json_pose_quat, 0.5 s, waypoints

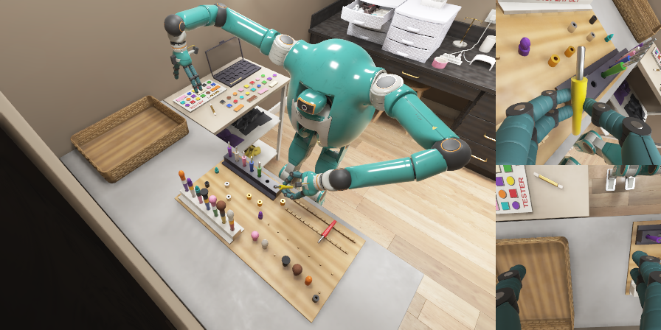R 416 -461 313, 0 0 -100, 0 100 0, 126, tips 0 -75 146, 12 74 147, -12 74 147. L 447 117 104, 18 -73 -66, -59 -62 52, 10, tips 0 13 145, 12 -15 146, -12 -13 146. Base. Camera 982 425 955, -47 -45 -76, -67 74 -2
{"right": {"position": [0.416, -0.461, 0.313], "rotation": [0.000, 0.001, 1.000, 0.000], "gripper": 0.126, "thumb": [0.000, -0.075, 0.146], "index": [0.012, 0.074, 0.147], "middle": [-0.012, 0.074, 0.147]}, "left": {"position": [0.447, 0.117, 0.104], "rotation": [0.355, 0.876, -0.255, 0.204], "gripper": 0.010, "thumb": [0.000, 0.013, 0.145], "index": [0.012, -0.015, 0.146], "middle": [-0.012, -0.013, 0.146]}, "base": [0.000, 0.000, 0.000]}

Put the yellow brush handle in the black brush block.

{"right": {"position": [0.416, -0.460, 0.313]}, "left": {"position": [0.440, 0.055, 0.122], "rotation": [0.369, 0.741, -0.344, 0.443], "gripper": 0.000, "thumb": [0.000, -0.006, 0.135], "index": [0.012, 0.002, 0.140], "middle": [-0.012, 0.003, 0.140]}}
